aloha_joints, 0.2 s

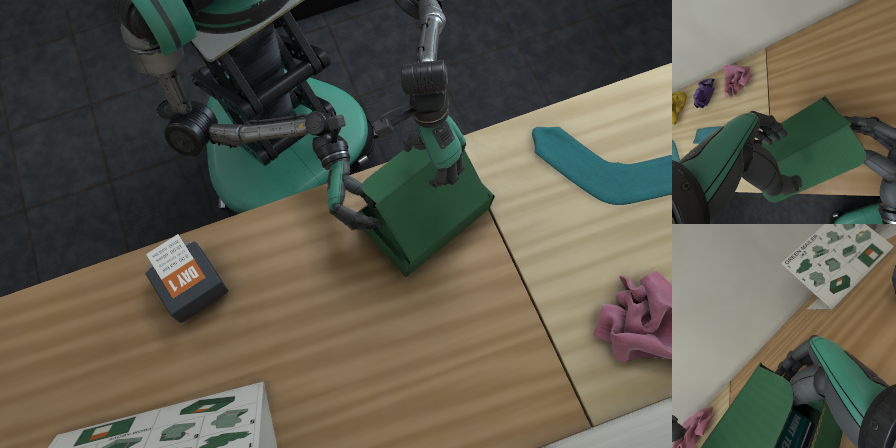R joints 29 13 -37 108 -43 -71 140, 624 -100 925, 92 31 -25, 32 -95 -1, 0, tips 15 37 124, 21 51 125, 4 51 125, -12 49 121, -27 59 109. L joints 89 8 -50 66 48 -103 47, 617 18 1009, -28 -8 -96, -96 -6 29, 65, tips 15 -7 124, 21 -87 125, 4 -87 125, -13 -88 122, -27 -89 109. Torso joints 201. Base. Camera 991 -397 2180, -30 17 -94, 61 79 -5
[1.558, 0.143, -0.875, 1.159, 0.835, -1.796, 0.824, 0.68, 0.015, -0.007, 0.124, 0.021, -0.087, 0.125, 0.004, -0.087, 0.125, -0.013, -0.088, 0.122, -0.027, -0.089, 0.109, 0.508, 0.219, -0.645, 1.887, -0.757, -1.245, 2.446, 0.00, 0.015, 0.037, 0.124, 0.021, 0.051, 0.125, 0.004, 0.051, 0.125, -0.012, 0.049, 0.121, -0.027, 0.059, 0.109, 0.201, 0.000, 0.000, 0.000]

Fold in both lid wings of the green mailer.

[1.601, 0.097, -0.976, 1.048, 0.895, -1.748, 0.761, 0.68, 0.015, -0.007, 0.124, 0.021, -0.087, 0.125, 0.004, -0.088, 0.125, -0.013, -0.087, 0.122, -0.027, -0.089, 0.109, 0.510, 0.216, -0.644, 1.880, -0.752, -1.248, 2.442, 0.00, 0.012, 0.053, 0.118, 0.021, 0.048, 0.124, 0.005, 0.046, 0.123, -0.012, 0.047, 0.119, -0.028, 0.059, 0.109, 0.200, 0.000, 0.000, 0.000]
